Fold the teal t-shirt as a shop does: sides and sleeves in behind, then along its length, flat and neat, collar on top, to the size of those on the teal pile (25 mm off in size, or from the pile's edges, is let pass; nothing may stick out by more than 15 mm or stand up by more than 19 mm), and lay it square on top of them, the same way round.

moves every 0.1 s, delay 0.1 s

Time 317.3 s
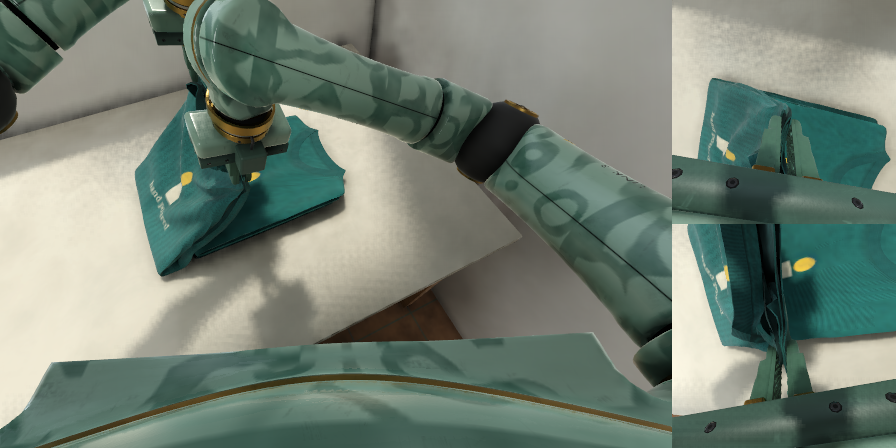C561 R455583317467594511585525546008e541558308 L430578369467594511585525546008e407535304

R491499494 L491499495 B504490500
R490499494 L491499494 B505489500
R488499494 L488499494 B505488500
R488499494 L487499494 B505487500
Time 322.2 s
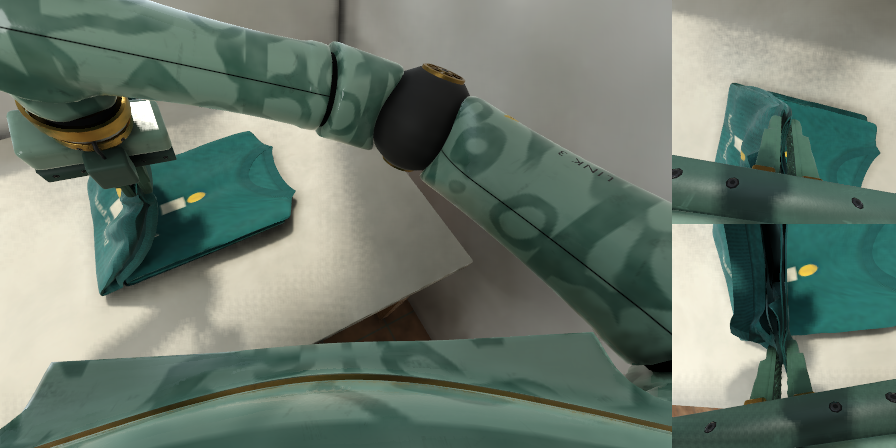C561 R427572304467594511585524546008e514544302 L402567356467594512585524546008e382530290

R500499499 L501499499
hold
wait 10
R501498499 L500498500
R501497499 L500497500500501500500
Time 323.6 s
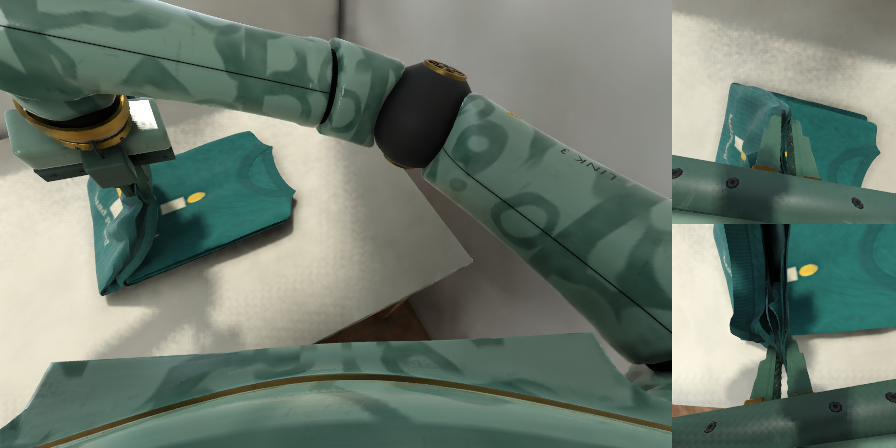C561 R427572304467594511585525546008e514543302 L402567356467594512585524546008e382530290

R500496499 L501495499
R500494499501501500500e501490502 L501494499
R501493499e502486503 L501493499
R501492500e502487502 L501492499
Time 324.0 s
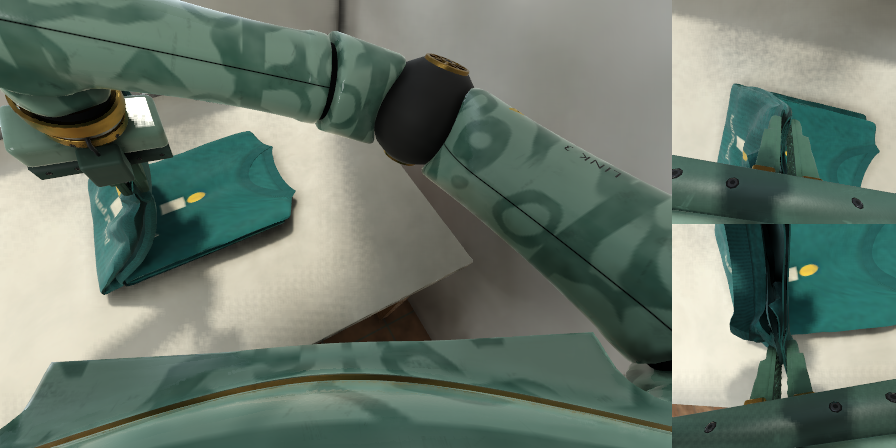C561 R427570303467594512586524546008e514541302 L402565356467594512586524545008e382529290

R500491499 L501491499
R500491499 L501491499
R500492499 L501492499500501500500
R501492499 L501492499
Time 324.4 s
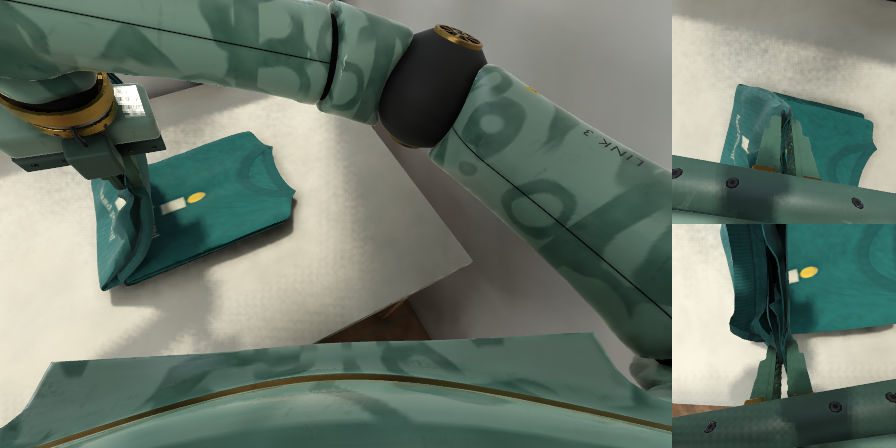C561 R427567303467594512586524545008e514537303 L402562356467594512586524545008e382527290

R501493499500501500500 L501492499
R500493499 L501493499
R500495499 L500495499
R500497499
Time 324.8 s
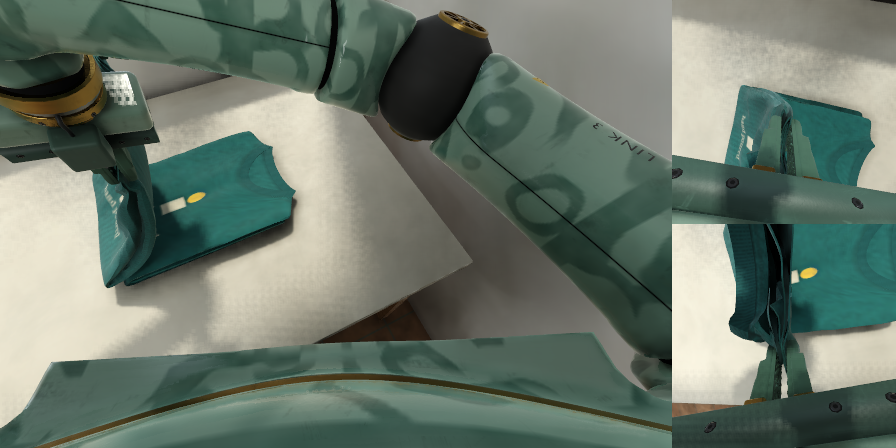C561 R427564303467594513586524545008e514535303 L402559355467594512586524545008e382525290

L500498500
hold
hold
hold
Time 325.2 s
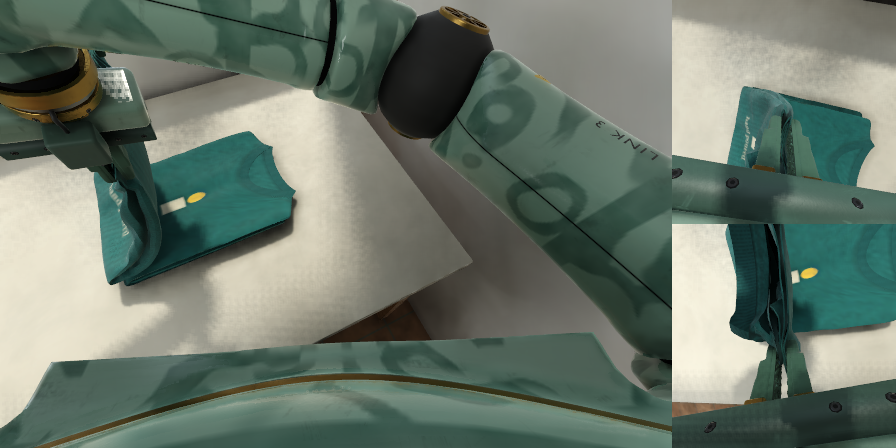C561 R427564303468594512586524545008e514534303 L402559356467594512586524545008e382525290

hold
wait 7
R501501500499500502500 L501501499500500501500
R502503500498500503500 L502503500499501502500
R504506501498501503500 L505506502
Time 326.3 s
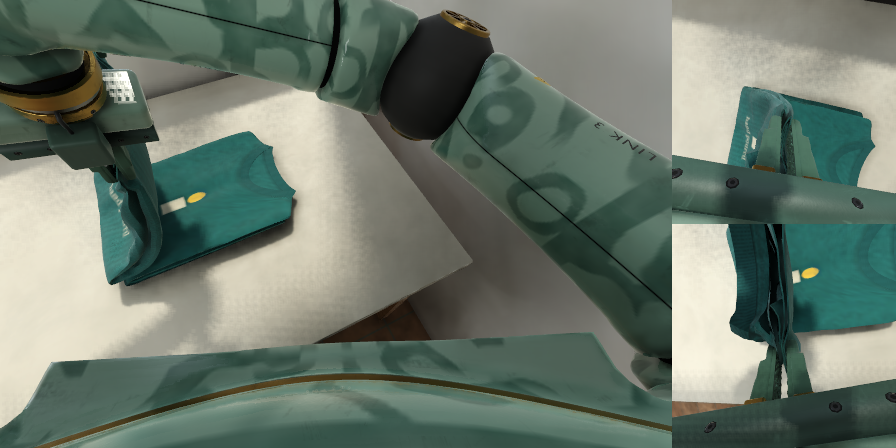C561 R427564303466593512586526545008e514535303 L403559356467593512586525544008e382525290

R505508502499501503500 L506508503499500502500
R506511502499500503500 L507511503
R507513503498500503500 L509513503499500502500
R508515503498500502500 L509515504
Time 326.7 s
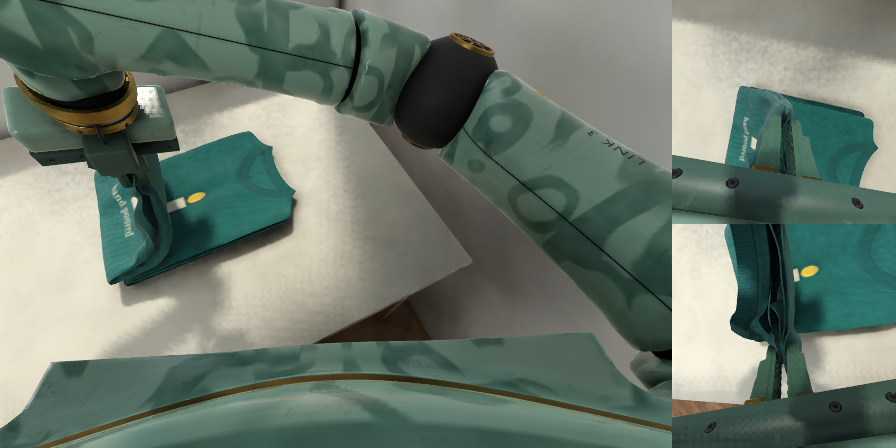C561 R430568304462592510585530543008e518540305 L405564357464593511586528544008e385527292

R509515503499500502500 L509516504500500502500
R509515503499500503500 L510516504
R508515503498500503500 L510515504499500501500
R508514504498500503500 L510515504499500502500
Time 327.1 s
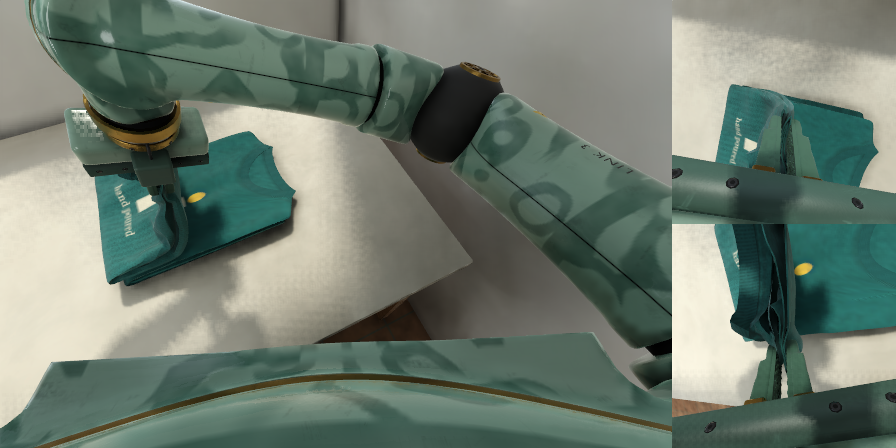C561 R433575306458591508584534543008e524547307 L409571359462592510585530543008e388530295

R507513503499500503500 L509514504499500502500
R507513502499500503500 L508513504
R506512502498500503500 L507512503500501502500
R506511503498500503500 L507512503499501502500
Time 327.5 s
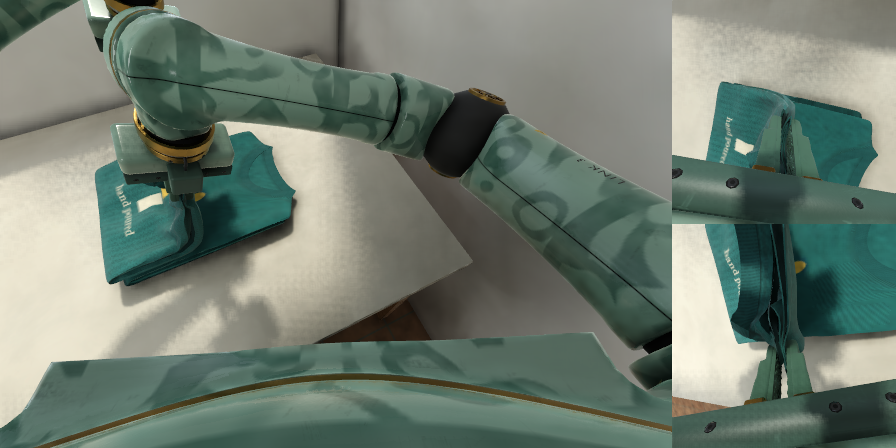C561 R436582308455589506582539542008e530554307 L413577361460591509584533543008e392534298

R506511503499500503500e510517498 L508512504499500502500
R506512502499500503500 L508512504
R506512502498500503500 L508513503499500502500
R506511502498500503500 L508513503
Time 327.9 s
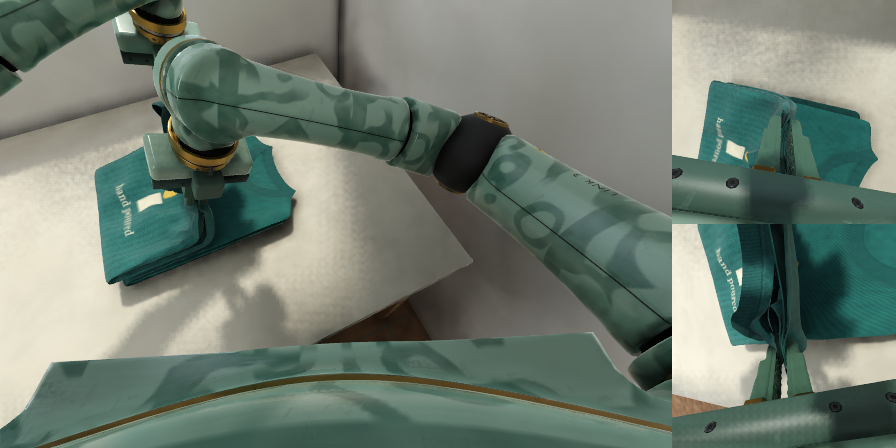C561 R439587309451587504580543541008e534560306 L416583362457590508583536542008e396537300

R507511502499501503500 L507512503500500502500
R506511502499500503500 L507512503500500502500
R506511502498500503500 L507512503499500502500
R505510502498500503500 L507511503
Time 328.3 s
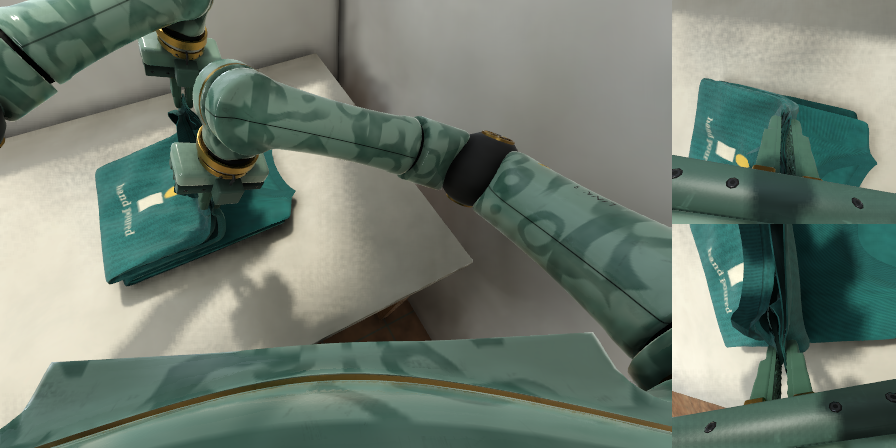C561 R441592310447585502578548540008e539566305 L419589364454589506582539542008e401540302

R505510502499500503500 L507511503499500501500
R505510502499500503500 L507511503499501502500
R505509503498500503500 L506511502
R505509502498500503500 L506510502500500502500
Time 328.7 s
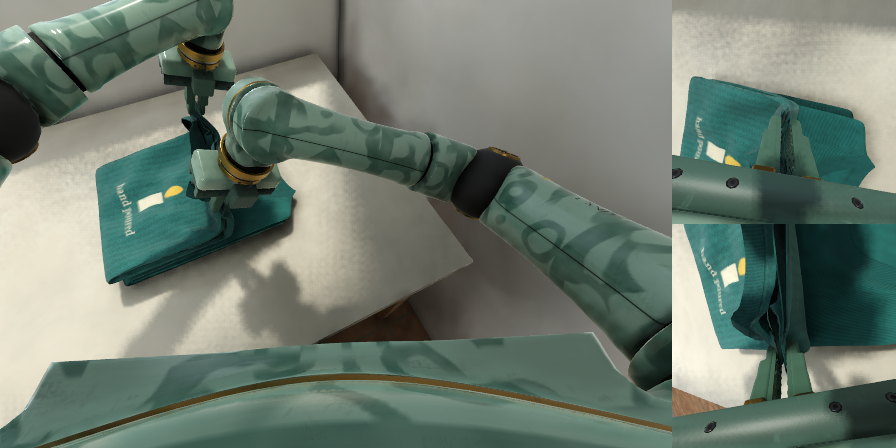C561 R444597312443582500576553538008e544572302 L423595366452588505581542540008e407544304

R505509502499500503500 L506510503
R506509502499500502500 L507511503499500501500
R506509502499500502500 L507512503499500502500
R506510502499500503500 L507511503
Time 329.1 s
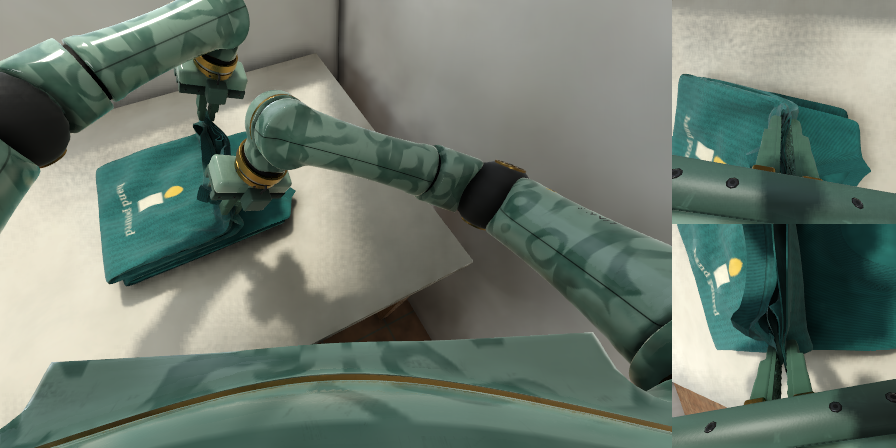C561 R446601313441580499574555538008e547575301 L425599367450587504580544540008e411546305

R506510502499500503500 L507511503500500501500
R506509502499500502500 L506511503500500501500
R505508502499501502500 L506511502499500502500
R505508502498500503500 L506510502
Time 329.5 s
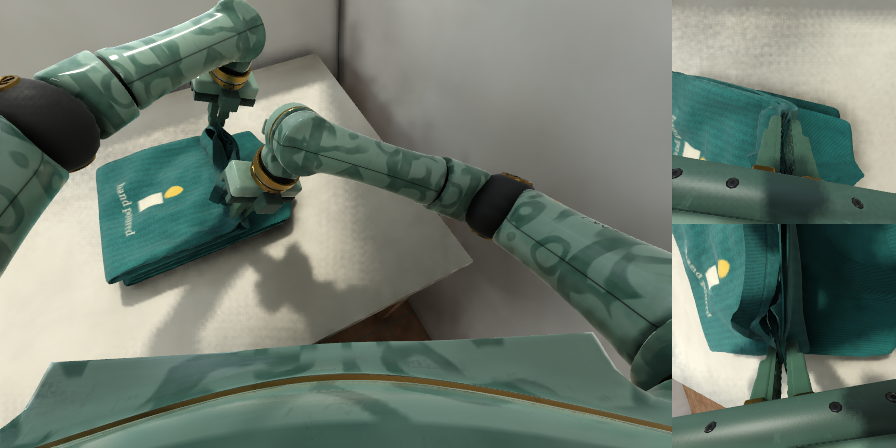C561 R449605314438578498572559537008e551579299 L428605368448586503579546540008e417549306

R504507502498500503500 L505508502500501501500
R504506501499500502500 L504506501500501501500
R503505500499500502500 L503505501499500502500
R502503500499500503500 L503504501
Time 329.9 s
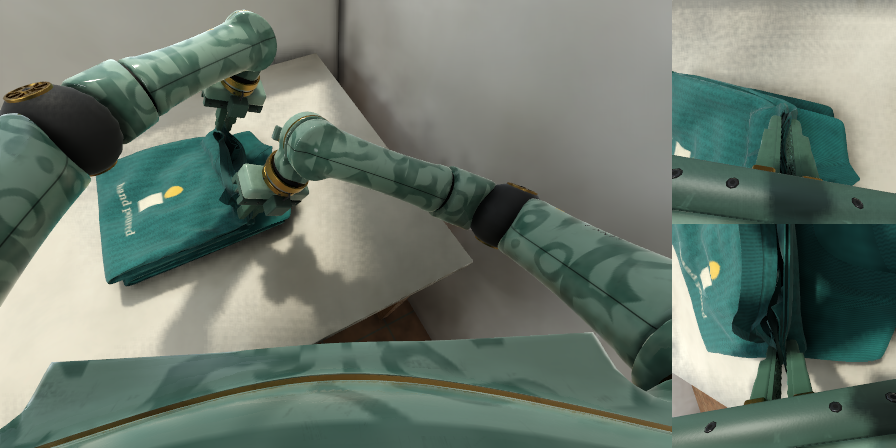C561 R451608315435576496570562535008e554582297 L430608369447585503578548539008e422551306

R501502500499500503500 L502502501500500501500
R500500500 L501501500500500501500
hold
hold
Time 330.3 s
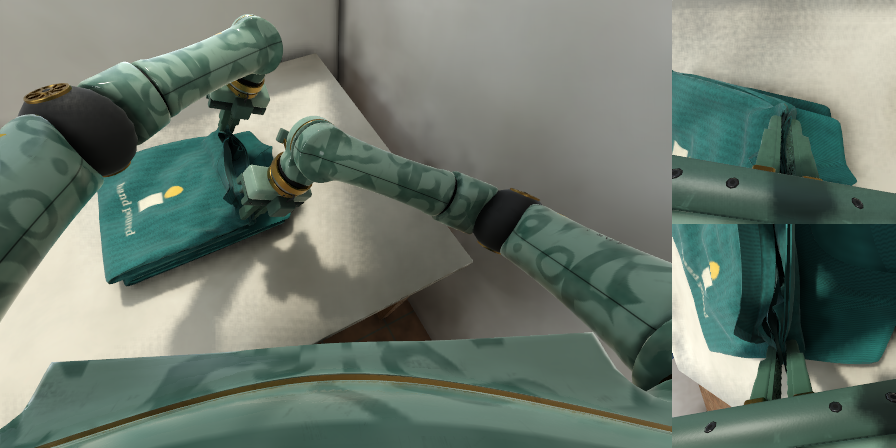C561 R451609315433574495568564535008e555583295 L431610370445584502577550539008e426551307

hold
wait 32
R500500499499500501500 L500499500500500501500
R501500500499500502500 L500500500499501502500
R502500500499500503500 L501500500499501503500
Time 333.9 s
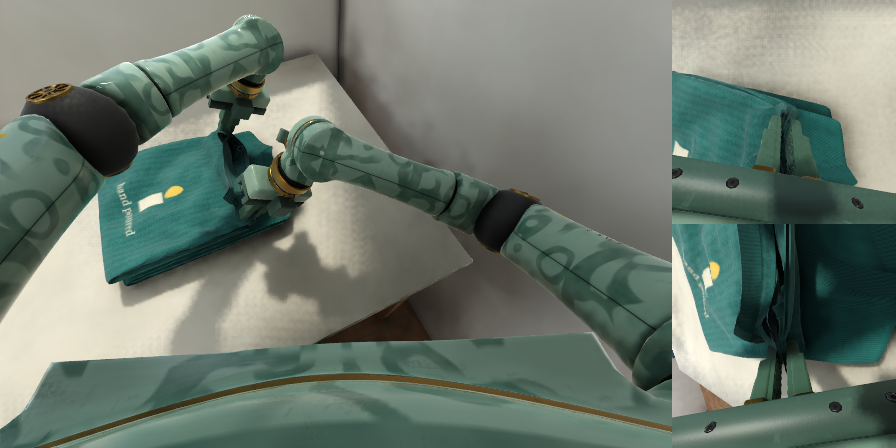C561 R451609315432573495568565534008e556584295 L431609370444583502577551539008e426551307

R502500500498500503500 L502501500500500503500
R502501501 L503501501500500503500
R502501501499500502500 L503502501500501503500
R503501501499500503500 L504502501500501503500
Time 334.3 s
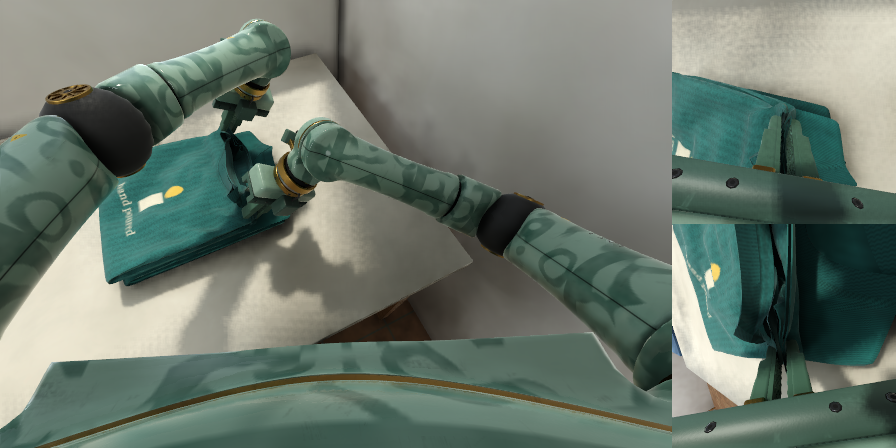C561 R452610316430571494566568533008e557585294 L432610370441581501575554538008e430552307

R503501501499500503500 L504502501499501503500
R503501501499500502500 L504502501
R503501501498500502500 L503502501500500502500
R503501501498500503500 L502501501500500503500
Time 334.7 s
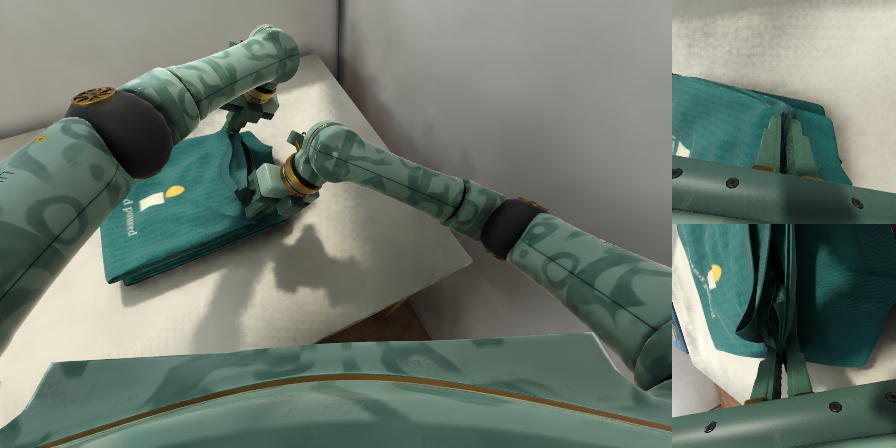C561 R453610316427568493563571532008e559586293 L433611371438578501573557536008e435552307

R502501500499500503500 L503501501500501503500
R502500500499500502500 L502500501500501503500
R501499500499500502500 L501500501500501503500
hold
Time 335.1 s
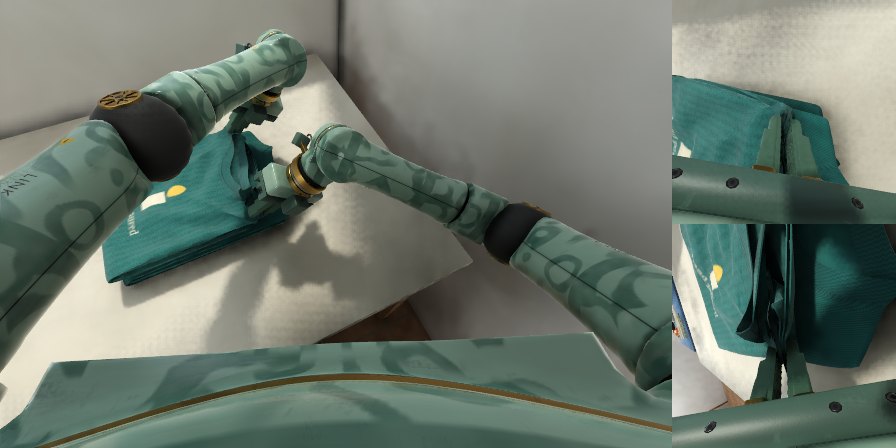C561 R454611317425565491560574530008e560587292 L434612371434575502571561536008e441553306

L501499500500500500500
hold
hold
L500500499
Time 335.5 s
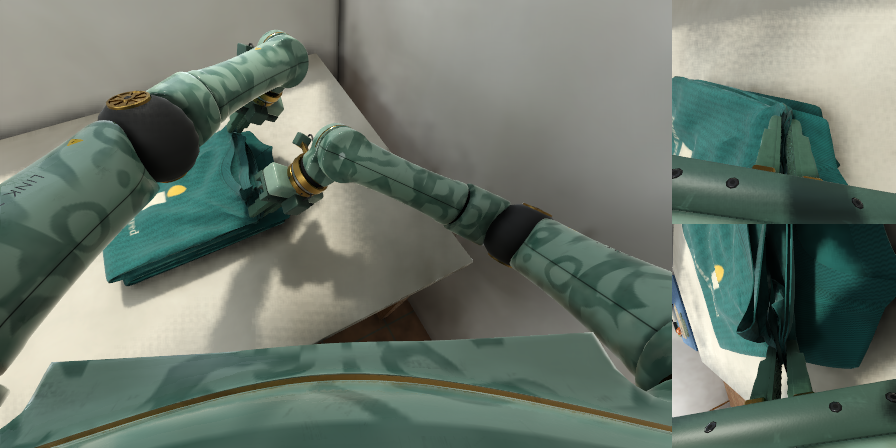C561 R454611317424565491560574530008e561587291 L434612371434575502570562535008e443553306

hold
hold
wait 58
R500500500 L501499500
R501500500
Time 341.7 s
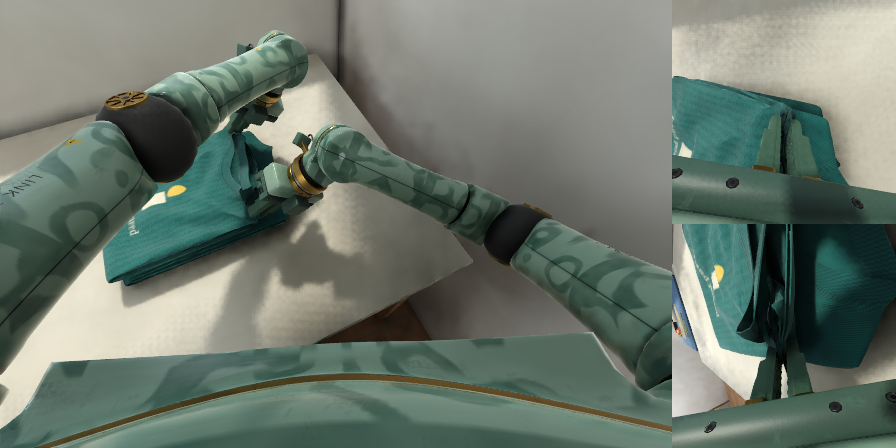C561 R454611317424565491560574530008e561587291 L434612371434575502570561535008e443553306

R502500500 L501500501
R502500500 L502500501501501501500
R502500501 L503500501
R503500501 L502500501
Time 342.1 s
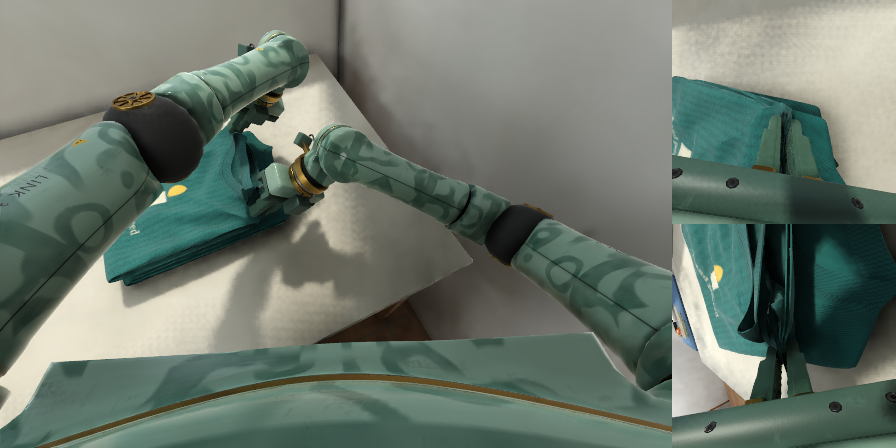C561 R455611317424565491560574530008e561587291 L434612372433575502570562535008e444553306

R503500501 L503500501
R503500501 L503500501501501500500
R503500501 L503500501
R502500501 L501500501
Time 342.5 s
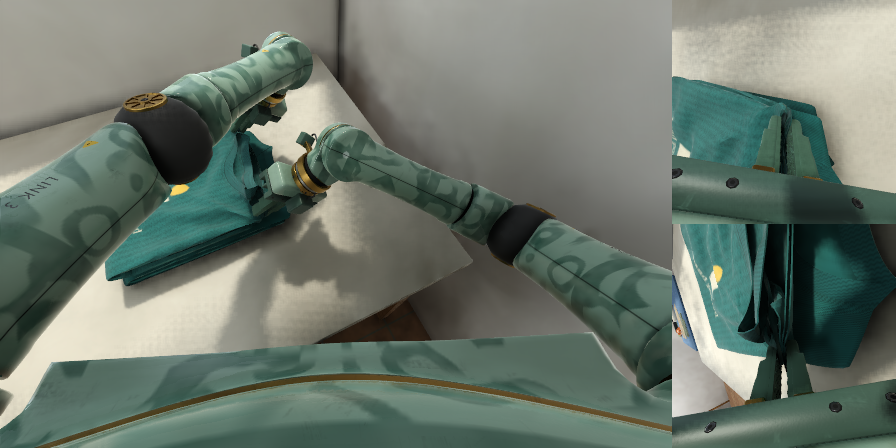C561 R456611318424565491560574530008e562587291 L436612372433574504570562535008e446553305

L502499500
L502499500501500501500
hold
hold
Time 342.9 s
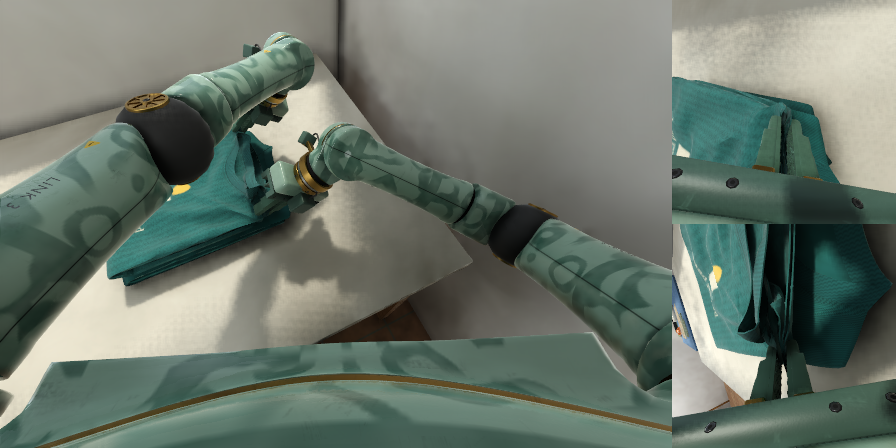C561 R456611318424565491560574530008e562587291 L436612373433574504570562536008e448553305

hold
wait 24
R500499499500499500510 L499499500500500499504
L498498499500500499509
R498498498500499499500 L497498498501499499500
